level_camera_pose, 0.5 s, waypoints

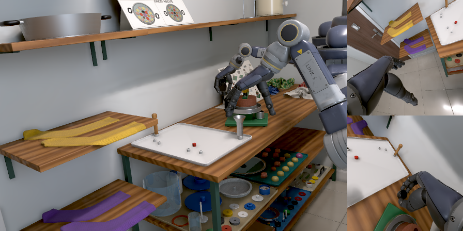R 230 363 1648, 0 100 -1, -97 0 22, 21, tips 15 27 124, 24 64 125, 6 62 125, -10 43 56, -22 42 51. L 197 259 885, 0 100 0, 94 0 -35, 96, tips 15 12 123, 21 -106 124, 4 -106 125, -13 -107 122, -28 -104 102. Base. Camera 567, -3 27 96, 100 9 0
R557591662500600499403500522021t500500500i500500500m500500500r500500500l500500500 L549565471500600500594500465096t500500500i500500500m500500500r500500500l500500500 B500500500

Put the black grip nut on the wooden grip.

R587578697500600500400500508007t500508498i499496499m500495498l501500500
